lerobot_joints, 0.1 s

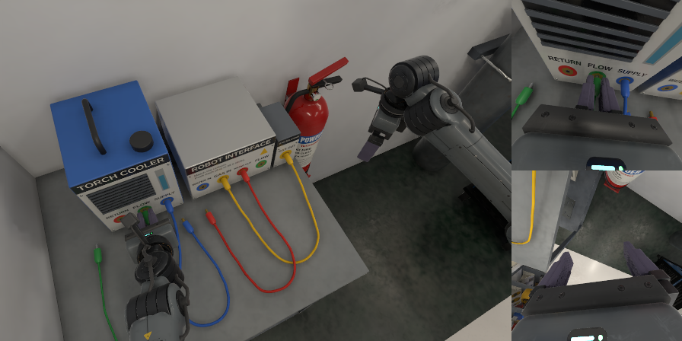R joints 39 -7 -13 70 15 -109 144, 615 -120 150, 0 3 -100, 59 -81 -2, 94. L joints 48 53 -78 67 0 -13 -97, 694 445 62, 84 0 -54, 0 -100 0, 14. Torso joints 549. Base. Camera 341 380 774, 44 -27 -86, -45 -89 6
{"right_j1.pos": 38.6, "right_j2.pos": -6.8, "right_j3.pos": -13.2, "right_j4.pos": 70.3, "right_j5.pos": 14.7, "right_j6.pos": -109.1, "right_j7.pos": 144.3, "right_grip.pos": 100, "left_j1.pos": 48.0, "left_j2.pos": 52.8, "left_j3.pos": -78.4, "left_j4.pos": 66.6, "left_j5.pos": 0.0, "left_j6.pos": -13.0, "left_j7.pos": -96.9, "left_grip.pos": 15, "t1.pos": 549.2, "forward.pos": 0.0, "left.pos": 0.0, "turn_left.pos": 0.0}

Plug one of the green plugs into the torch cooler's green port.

{"right_j1.pos": 39.0, "right_j2.pos": -6.8, "right_j3.pos": -13.0, "right_j4.pos": 69.8, "right_j5.pos": 14.7, "right_j6.pos": -109.0, "right_j7.pos": 144.2, "right_grip.pos": 100, "left_j1.pos": 49.2, "left_j2.pos": 50.9, "left_j3.pos": -78.2, "left_j4.pos": 63.5, "left_j5.pos": -1.0, "left_j6.pos": -11.9, "left_j7.pos": -97.1, "left_grip.pos": 0, "t1.pos": 549.1, "forward.pos": 0.0, "left.pos": 0.0, "turn_left.pos": 0.0}
